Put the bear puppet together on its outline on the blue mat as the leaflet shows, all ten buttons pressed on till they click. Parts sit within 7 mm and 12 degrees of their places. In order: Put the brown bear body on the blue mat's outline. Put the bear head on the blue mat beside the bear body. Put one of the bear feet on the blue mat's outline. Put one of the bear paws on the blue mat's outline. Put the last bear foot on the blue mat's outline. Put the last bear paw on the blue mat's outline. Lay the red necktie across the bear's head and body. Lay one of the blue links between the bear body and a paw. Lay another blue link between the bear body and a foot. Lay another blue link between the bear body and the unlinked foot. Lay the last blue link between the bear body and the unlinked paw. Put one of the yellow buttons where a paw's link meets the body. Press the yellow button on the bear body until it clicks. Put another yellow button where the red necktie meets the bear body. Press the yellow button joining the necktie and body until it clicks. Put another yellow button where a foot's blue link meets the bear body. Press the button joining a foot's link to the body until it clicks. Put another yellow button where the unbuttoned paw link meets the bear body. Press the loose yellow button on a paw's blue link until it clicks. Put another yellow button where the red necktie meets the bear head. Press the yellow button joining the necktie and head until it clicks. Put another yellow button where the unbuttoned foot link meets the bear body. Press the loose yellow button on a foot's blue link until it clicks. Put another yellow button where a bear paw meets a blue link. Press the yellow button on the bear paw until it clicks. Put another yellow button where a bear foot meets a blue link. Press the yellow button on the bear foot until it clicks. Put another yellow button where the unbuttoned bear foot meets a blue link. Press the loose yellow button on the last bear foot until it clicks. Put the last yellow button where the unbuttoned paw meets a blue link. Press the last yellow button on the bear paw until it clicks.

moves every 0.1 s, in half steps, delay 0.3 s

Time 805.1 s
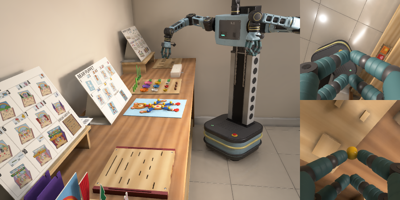C521 R526617801480598491544500410011t519490631i519516632m481506630r481493630e592545855 L655586635500600500402500480000t519506630i519493630m481492631r481505630e728550640

R482500328498498501500e400552388
R482502328498498501500
R482502328498496501500
R485504329
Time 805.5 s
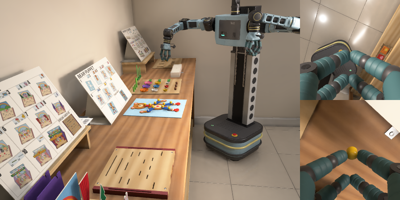C521 R523616773481598491545500411011t519490631i519516632m481506630r481493630e574555843 L655586635500600500402500480000t519506630i519493630m481492631r481505631e728550640

R483508330
R486512333499498503500
R485514348499498503500i500492498m500496499r500504499
R488516370
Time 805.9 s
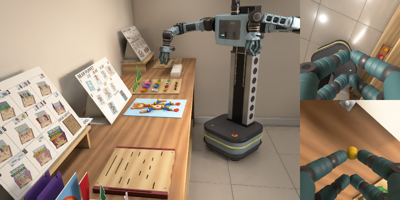C521 R520617745482598490546500411011t519490631i519517632m481506630r481493630e561562821 L655586635500600500402500480000t519506630i519493630m481492631r481505631e729550640

R491516401
R492514432
R496510460
R497506481
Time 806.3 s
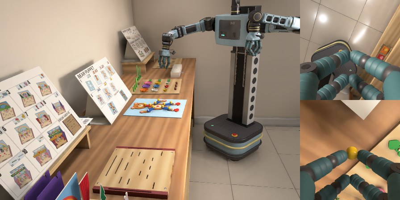C521 R518619720482598490547500412011t519490631i519516632m481506630r481493630e556566797 L655586635500600500402500480000t519506630i519493630m481492631r481505631e729550640

hold
hold
R499500503
hold
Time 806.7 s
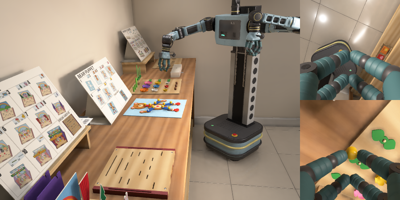C521 R517621710481598490547500412011t519490631i519516632m481506631r481493630e556567787 L655586635500600500402500480000t519506630i519493630m481492631r481505631e729550640

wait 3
R500500504
R499500506
hold
Lr500496498
hold
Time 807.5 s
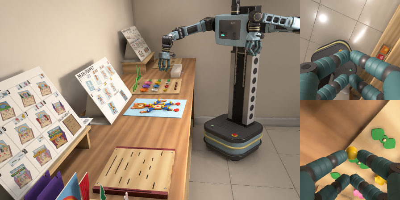C521 R517621710481598490547500412011t519490631i519516632m481506631r481493630e556567787 L655586635500600500402500480000t519506630i519493630m481492631r481505631e729550640

hold
Lr500496499 B501501500
B505504500
B510509500
B516514500
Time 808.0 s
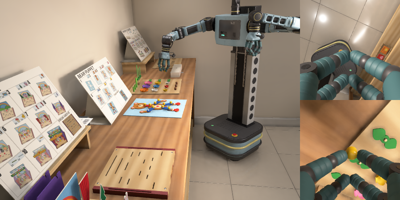C521 R517622710481598490547500412011t519490631i519516632m481506631r481493630e556567787 L655586635500600500402500480000t519506630i519493630m481492631r481505630e729550640

B521519500
B526523500
B531527499
R503498501 Li500504499 B535531499
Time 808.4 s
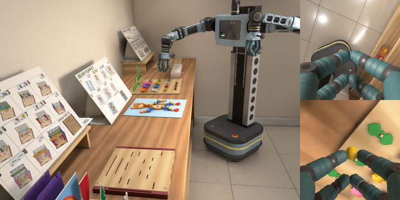C521 R515621706481598489547500412011t519489631i519516632m481506631r481493630e555567782 L654586631500600500402500480000t519506630i519493630m481492631r481505631e727550635

B539535500
Lr500497498 B543538500
B546541499
B549544499
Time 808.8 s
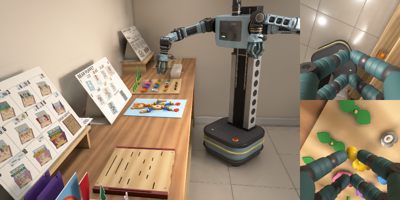C521 R512622689481598490547500412011t519489631i519516632m481506631r481493630e551567766 L650586614500600500402500480000t519506630i519493630m481492631r481505631e724550619

B551546500
B553547500
B554548499
B555549499
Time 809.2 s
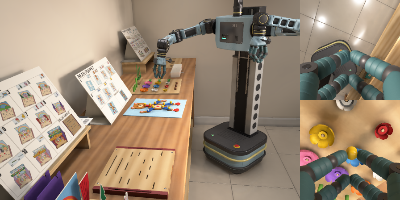C521 R506622664481598490547500412011t519489631i519516632m481506631r481493630e546567741 L644586588500600500402500480000t519507630i519493631m481492631r481505630e718550593

B556550500
B555549500
B554548499
B553547499
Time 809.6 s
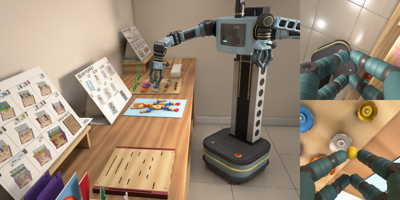C521 R499622634481598490547500412011t519489631i519516632m481506631r481493630e539567711 L637586558500600500402500480000t519507630i519493631m481492631r481505630e711550563

B551545500
B548542500
B545540499
B541537499
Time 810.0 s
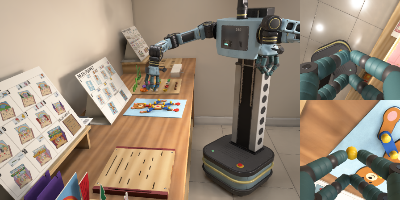C521 R493622604481598490547500412011t519489631i519516632m481506631r481493630e532567681 L630586528500600500402500480000t519507630i519493631m481492631r481505630e704550533

B538534500
B534530500
B529526500
B524521500
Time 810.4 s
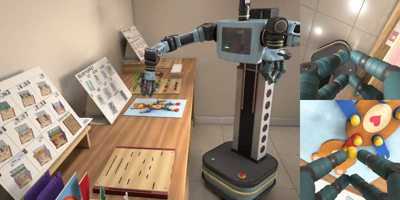C521 R487622579481598490547500412011t519489631i519516632m481506631r481493630e527567656 L624586502500600500402500480000t519507630i519493631m481492631r481505630e698550507

Li500503498 B519517500
B514512499
B508508499
Li500503499
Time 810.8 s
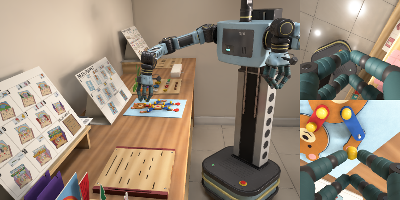C521 R483622562481598490547500412011t519489631i519516632m481506631r481493630e523567639 L620586486500600501402500480000t519507630i519493631m481492631r481505630e694550491

Rt500503499
hold
hold
hold
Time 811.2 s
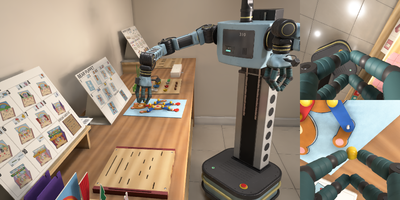C521 R482622557481598490547500412011t519489631i519516632m481506631r481493630e522567634 L619586480500600500402500481000t519506630i519493630m481492631r481505630e693550485

hold
hold
hold
hold
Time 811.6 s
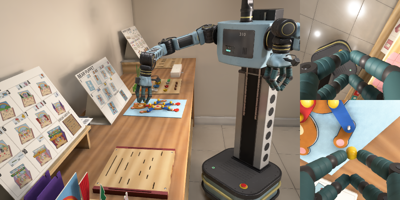C521 R482622557481598490547500412011t519489631i519516632m481506631r481493630e522567634 L619586481500600500402500481000t519506630i519493630m481492631r481505630e693550485

hold
R501500502
R503506505
R508514509
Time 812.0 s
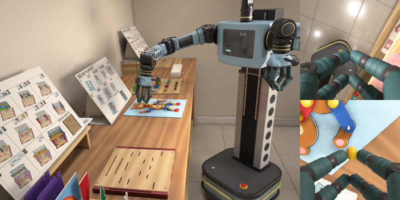C521 R482622557481598490547500412011t519489631i519516632m481506631r481493630e522567634 L619586481500600500402500481000t519506630i519493630m481492631r481505630e693550485

R510524512
R514530515
R513528513 Li500504498
R512522511
hold
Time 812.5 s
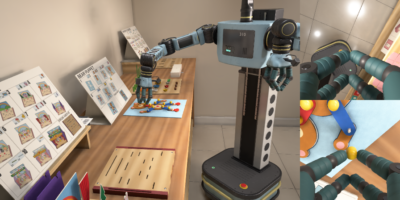C521 R482624558481598490547500412011t519489631i519516632m481506631r481493630e522568635 L619586481500600500402500481000t519506630i519493630m481492631r481505630e693550485

Li500504499
hold
R501500502
hold
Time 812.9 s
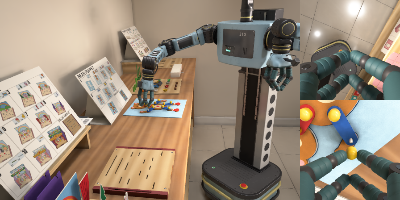C521 R484628560481598490547500412011t519489631i519516632m481506631r481493630e522569637 L619586481500600500402500481000t519507630i519494630m481492631r481505630e693550485

hold
R501502502
R501506502
R502510503
R502514503
R502514503
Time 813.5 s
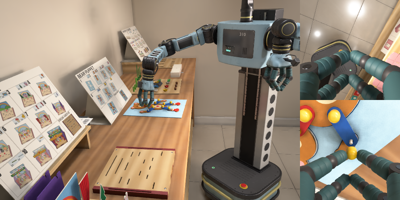C521 R484628560481598490547500412011t519489631i519516632m481506631r481493630e522569637 L619586481500600500402500481000t519507630i519494631m481492631r481505630e693550485

R501514502 Li500503498
R501514502
R501514502
R501514502
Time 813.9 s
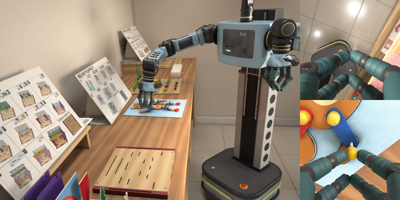C521 R484630560481598490547500412011t519489631i519516632m481506631r481493630e522570637 L619586481500600500402500481000t519507630i519494631m481492631r481505630e693550485

R501512502
R502510503
hold
R501504502
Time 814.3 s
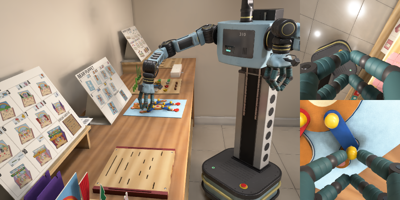C521 R484633560481598490547500412011t519489631i519516632m481506631r481493630e523571637 L619586481500600500402500481000t519506630i519493630m481492631r481505630e693550485

hold
hold
hold
Rt500502499i500496498m500498499r500502499
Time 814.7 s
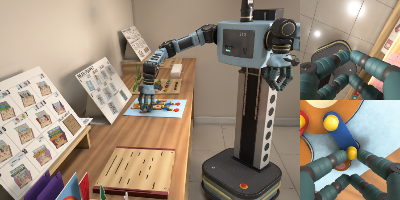C521 R484634560481598490547500412011t519489631i519516632m481506631r481493630e523572637 L619586481500600500402500481000t519506630i519493630m481492631r481505630e693550485

R503496501t500501500i500501500m500499500r500499500
R503492501t500498500i500502500m500502500r500498500
R503488501t500496500i500504500m500505500r500496500
R501484502t500492500i500507500m500511500r500491500
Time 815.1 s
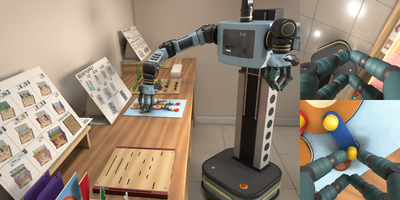C521 R484634560481598490547500412011t519489631i519516632m481506631r481493630e523572636 L619586481500600500402500481000t519506630i519493630m481492631r481505630e693550485

R501482502t500494500i500504499r500491500
R501484502i500499499m500508500
Rr500496500
hold
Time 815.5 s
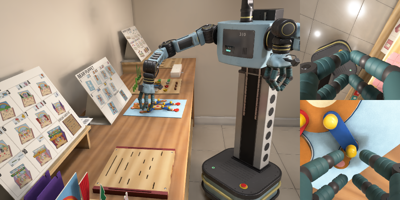C521 R485632560481598490547500412022t519483631i519521632m481513631r481487631e523571636 L619586481500600500402500481000t519506630i519493630m481492631r481505630e693550485

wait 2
Rt500505500i500495500m500496500r500504500
R502498503
Rt500505500
R501502502t500505500i500495500m500496500r500504500
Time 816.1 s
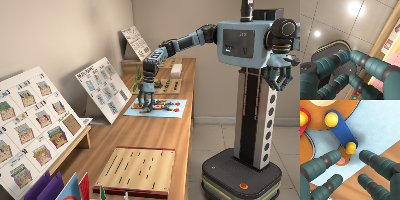C521 R485631559481598490547500412022t519481631i519519631m481518631r481482631e523571637 L619586481500600500402500481000t519506630i519493630m481492631r481505630e693550485

R501506502t500505500i500495500m500496500r500504500
R501508502t500505500i500495500m500496500r500504500
R501510502t500505500i500495500m500496500r500504500
R501512502t500505500i500495500m500496500r500504500
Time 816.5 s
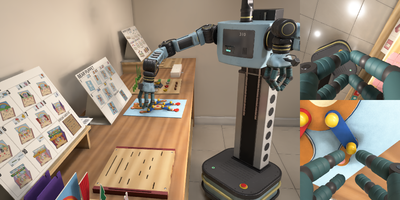C521 R485631560481598490547500412011t519487631i519514631m481514631r481486631e523571637 L619586481500600500402500481000t519506630i519493630m481492631r481505630e693550485

R501512502t500504500i500495500m500496500r500504500
Ri500495500m500496501r500504501
Rm500496500r500504500
Rt500505498i500495498m500497499r500503499 Li500504499
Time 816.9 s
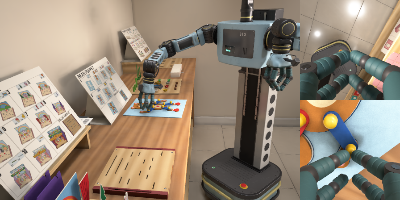C521 R485632559481598490547500412000t519492631i519509631m481510631r481490631e523571636 L619586481500600500402500481000t519506630i519493630m481492631r481505630e693550485

R499500503t500510496i500488494m500490495r500510495
R500494504t500514493i500481490m500484491r500516491
R499492503t500514493i500480490m500483491r500517491
hold
Rt500512494i500483491m500487493r500513493
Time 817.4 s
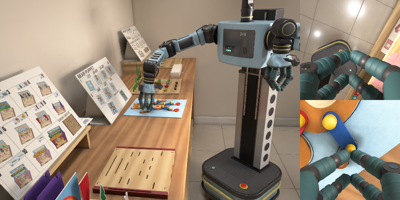C521 R485632559481598490547500412000t518494632i519508632m481506631r481494631e523571636 L619586481500600500402500481000t519507630i519493630m481492631r481505630e693550485

Rt500507497i500490495m500492496r500507496
Rt500506498i500490496m500493497r500507497
Rt500507497i500489495m500491496r500509496
R502494503t500504498i500491496m500494497r500506497
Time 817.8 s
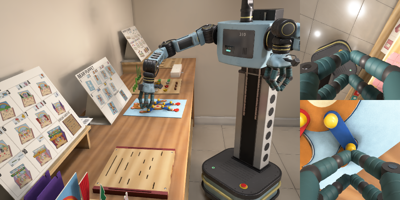C521 R485631559481598490547500412000t518496631i519507631m481506630r481495630e523571636 L619586481500600500402500481000t519507630i519494631m481492631r481505630e693550485

R502486503t500493500i500503499m500505500r500495500
R505476511500496500500t500481501i500516500m500518501r500483501
R508464528501492497500t500478500i500521500m500522501r500479501
R516450551502482496500
R523438576504470495500
R531434599505456492500
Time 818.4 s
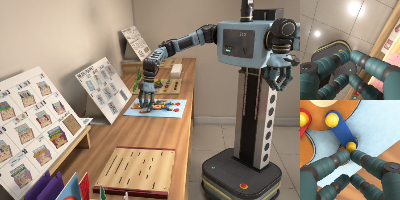C521 R485630560481598490547500412005t518489631i519510631m481510631r481490631e523570637 L619586481500600500402500481000t519507630i519494631m481492631r481505630e693550485

R537438621508444490500t500499500
R542446635510434489500
R546454642511428491500
R546458646511426491500
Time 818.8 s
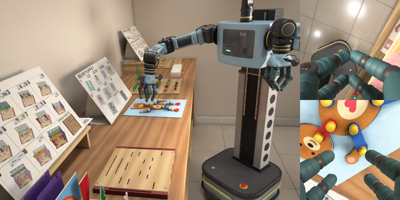C521 R488621570484598489559500419039t518473631i519527631m481528631r481473631e522567649 L619586481500600500402500481000t519507630i519494631m481492631r481505630e693550485

R547460648513424491500 Li500503498
R549462649515424493500
R550462648516424495500
R548464641516430495500 Li500503499
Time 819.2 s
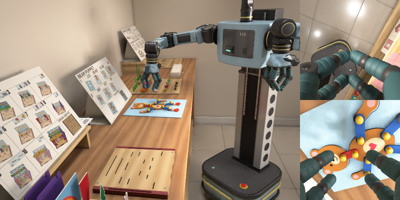C521 R495613591492599489584501446040t518472631i519528631m481528631r481472631e527561669 L619586481500600500402500481000t519507630i519494631m481492631r481505630e693550485

R542468625514440496500
R534474602511456495500
R527480575508472497500
R519486552506484498500
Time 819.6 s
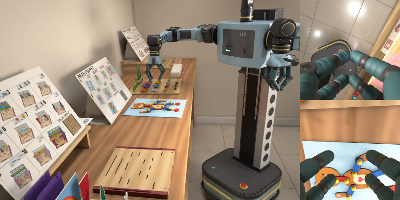C521 R502607615497600494599502485040t518472631i519528631m481528631r481472631e538554686 L619586481500600500402500481000t519506630i519493630m481492631r481505630e693550485

R511492531
hold
R503498508502498499500
hold
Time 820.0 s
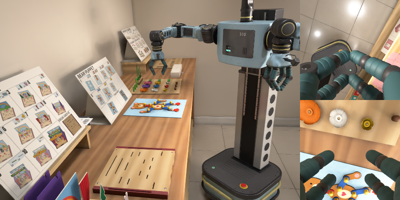C521 R507603629499600499600501505040t518472631i519528631m481528631r481472631e547550695 L619586481500600500402500481000t519506630i519493630m481492631r481505630e693550485

hold
hold
hold
hold
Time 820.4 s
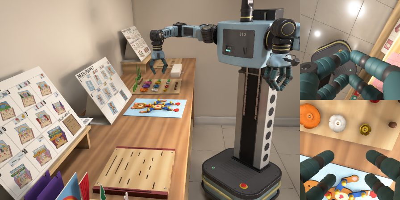C521 R507603631500600500600500506040t518472631i519528631m481528631r481472631e548549696 L619586481500600500402500481000t519506630i519493630m481492631r481505630e693550485

R502500499
hold
Li500504498
hold
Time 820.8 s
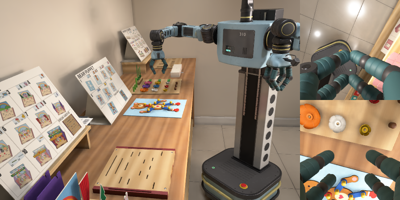C521 R507603631500600500600500506040t518472631i519528631m481528631r481472631e548549696 L619586481500600500402500481000t519506630i519493630m481492631r481505630e693550485

hold
Li500504499
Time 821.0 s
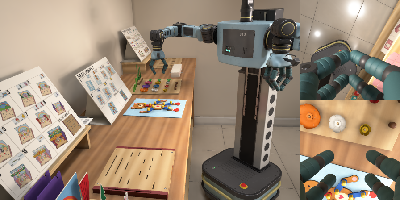C521 R507603631500600500600500506040t518472631i519528631m481528631r481472631e548549695 L619586481500600500402500481000t519506630i519493630m481492631r481505630e693550485

hold
hold
hold
hold
hold
hold
hold
hold
hold
hold
Li500503498
hold
hold
hold
hold
hold
hold
hold
hold
hold
hold
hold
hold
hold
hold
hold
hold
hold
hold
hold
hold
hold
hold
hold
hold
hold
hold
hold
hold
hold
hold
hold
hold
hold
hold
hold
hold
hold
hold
Li500504499
hold
hold
hold
hold
hold
hold
hold
hold
hold
hold
hold
hold
hold
hold
hold
hold
hold
hold
hold
Li500503498
hold
hold
Li500503499
hold
hold
hold
hold
hold
hold
hold
hold
hold
hold
hold
hold
hold
hold
Li500504498
hold
hold
Li500504499
hold
hold
hold
hold
hold
hold
hold
hold
hold
Li500503498
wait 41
Li500504499
done
